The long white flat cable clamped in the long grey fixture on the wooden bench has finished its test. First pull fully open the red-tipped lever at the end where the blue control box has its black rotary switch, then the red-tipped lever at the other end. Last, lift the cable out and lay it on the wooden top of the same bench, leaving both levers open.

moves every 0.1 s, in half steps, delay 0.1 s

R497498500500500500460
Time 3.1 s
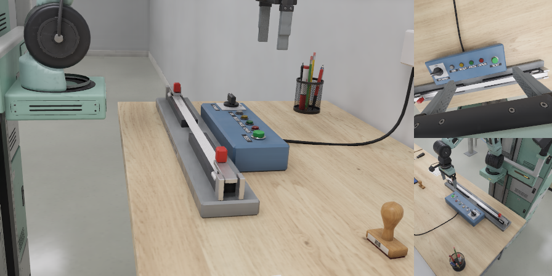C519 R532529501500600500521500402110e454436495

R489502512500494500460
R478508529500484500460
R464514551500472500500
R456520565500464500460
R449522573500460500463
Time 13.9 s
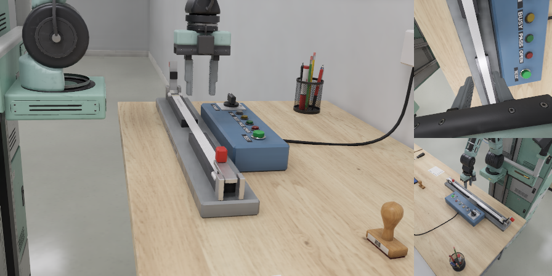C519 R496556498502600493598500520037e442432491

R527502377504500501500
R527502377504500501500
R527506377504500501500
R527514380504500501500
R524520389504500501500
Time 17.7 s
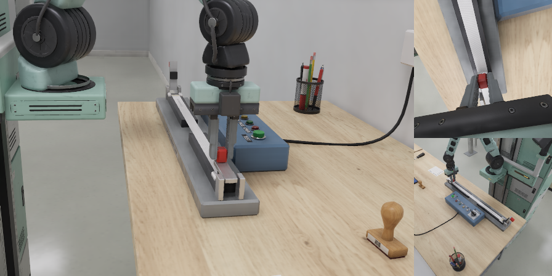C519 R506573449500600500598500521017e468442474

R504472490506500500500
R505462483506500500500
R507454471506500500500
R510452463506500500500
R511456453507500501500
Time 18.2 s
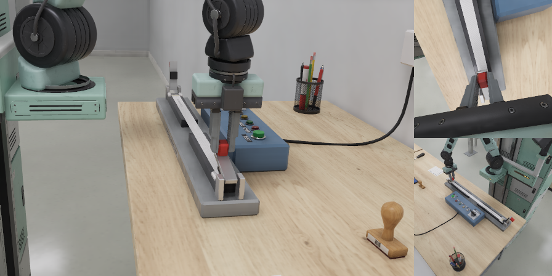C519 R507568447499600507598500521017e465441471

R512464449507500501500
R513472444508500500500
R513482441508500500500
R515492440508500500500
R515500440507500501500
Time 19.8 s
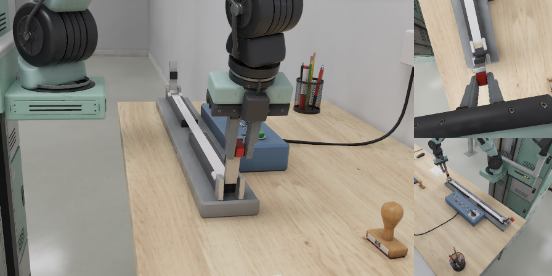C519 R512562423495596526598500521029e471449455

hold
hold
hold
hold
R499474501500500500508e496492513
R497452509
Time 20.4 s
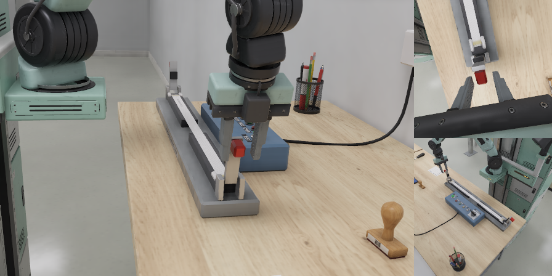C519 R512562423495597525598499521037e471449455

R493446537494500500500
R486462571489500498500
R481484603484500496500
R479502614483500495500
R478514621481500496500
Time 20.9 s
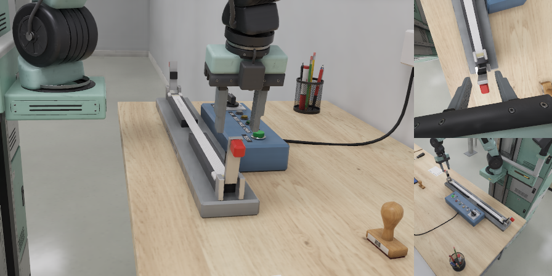C519 R511554434497598519598499521045e463441466

R478516621481500496500
R476516623484500496500
R476518623484500496500
R476518623484500496500
R476518620484500496500
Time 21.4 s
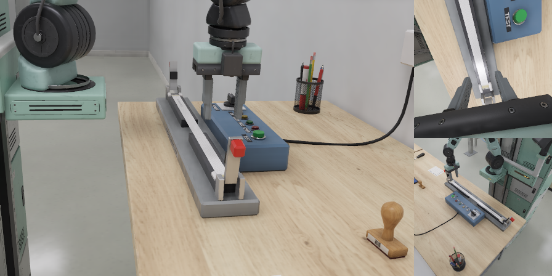C519 R506558463499600505598500521045e454435480

R472518619484500496500
R470518617483500495500
R465522617480500495500
R462524612477500495500
R459530609480500495500
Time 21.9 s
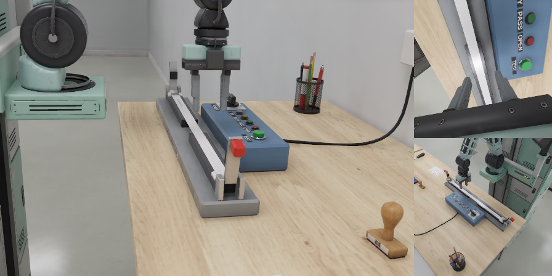C519 R500563491503599490598500521045e450434492

R463534599487502496500
R472536580494502497500
R482530557
R490518532
hold
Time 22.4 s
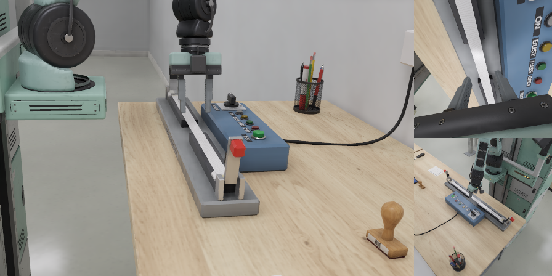C519 R494570511505598480598499521045e455438507

hold
hold
hold
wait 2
R500498497
hold
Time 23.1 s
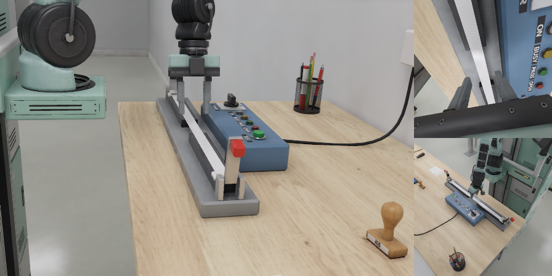C519 R493572514505598480598499521045e455438508

hold
hold
R499512501
R499524501499500501500
R497534500
R499534501
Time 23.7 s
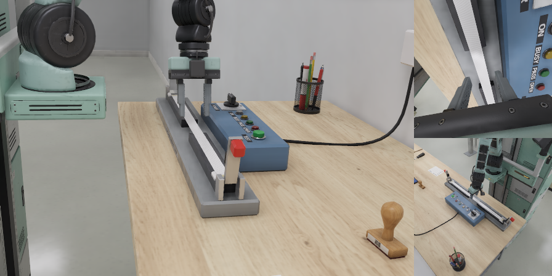C519 R493573513505598480598499521045e457439509

R497532503
R497526503
R497516500
hold
hold
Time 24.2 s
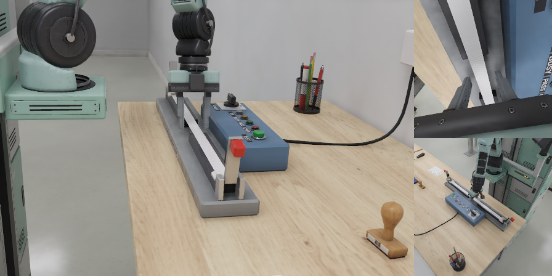C519 R493581514504598479598500521045e463443515

R497500500500500500471
hold
hold
hold
hold
hold
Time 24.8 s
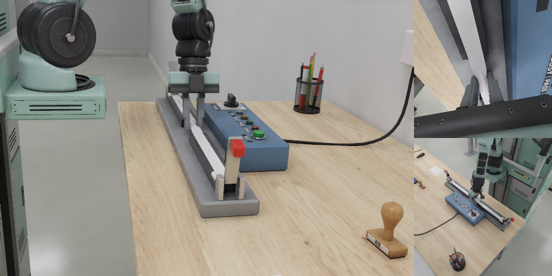C519 R493581514504598479598500521017e463443515

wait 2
R499474501e478486485
R499448501e458472466
R499420501
R500406500
R497398500
R492402500499500501500
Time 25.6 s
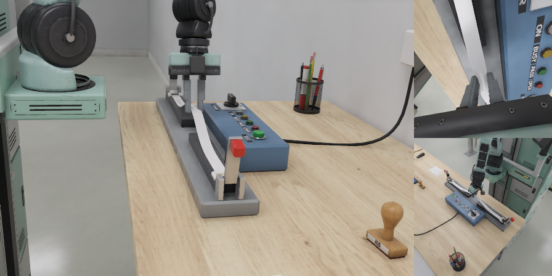C519 R493568514504598479598500521017e453437506

R469426501497500509500
R445454503495498517500
R425488504494496524500
R418512506492496526500
R421536509494496524500
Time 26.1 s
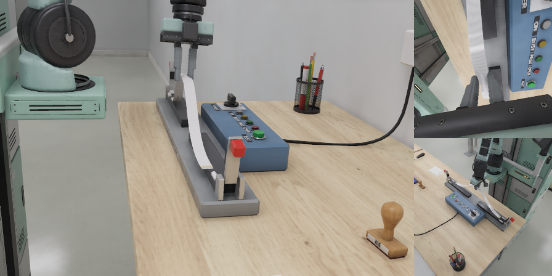C519 R486553514498597478597507522017e439432497

R433552514495498523500
R451570520496498519500
R467584524496500513500
R475594521499500507500
R479594514
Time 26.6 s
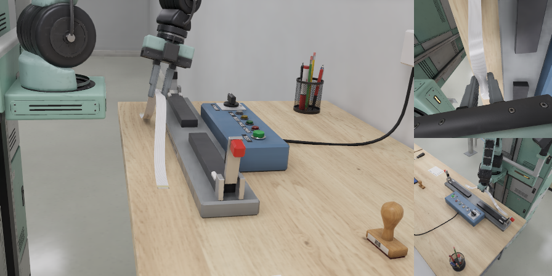C519 R470567518480594473594526523017e451436508

R483582506501500501500
R489566500
R494550500500500500500
R497538500
R499522501
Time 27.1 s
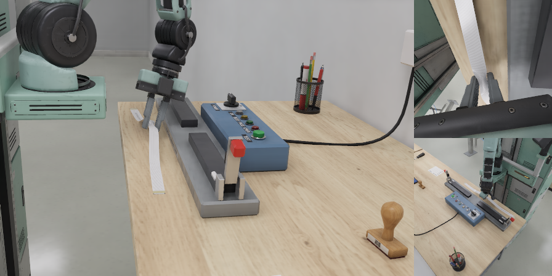C519 R467584520478594473593528523017e466447522

hold
hold
hold
R497498500500500500515
hold
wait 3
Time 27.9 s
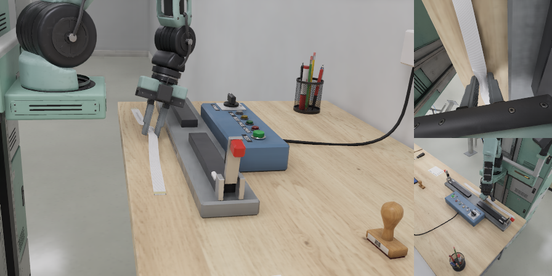C519 R467588520478594473593528523017e468449524

hold
R503488503
R506468508
R509438514
R509410517e431448442
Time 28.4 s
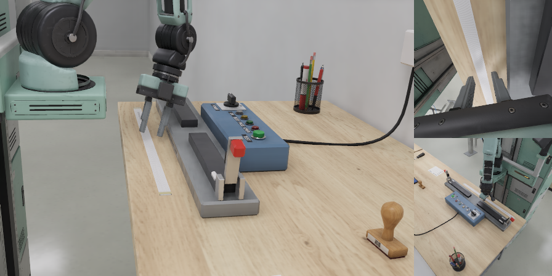C519 R468587520478594473593528523032e466448523

R510394515e418444432
R508388512
R505402507
R503422506
R500452503
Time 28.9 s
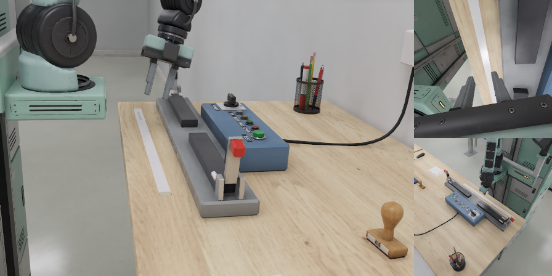C519 R470565523479594473593528523032e449436507

R500476503
hold
hold
hold
hold
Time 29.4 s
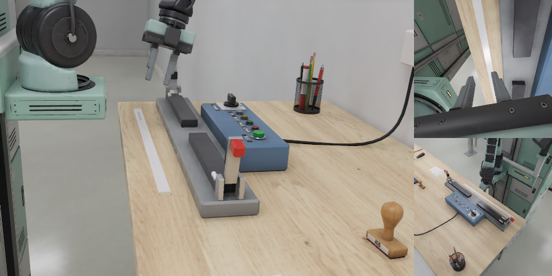C519 R470557524479594473593528523032e445434504

R499498499
hold
hold
hold
hold
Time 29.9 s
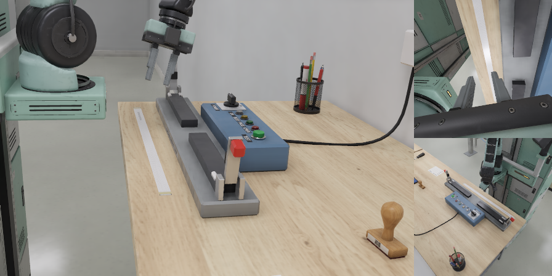C519 R470557524479594473593528523032e444434504

hold
hold
hold
hold
hold
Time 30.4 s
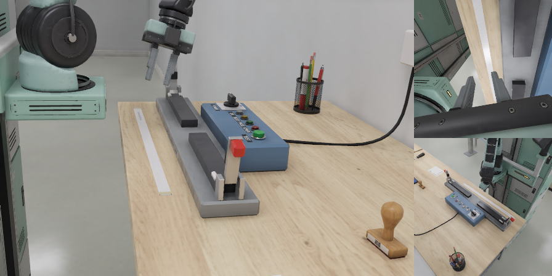C519 R470557524478594473593528523032e444434504

done
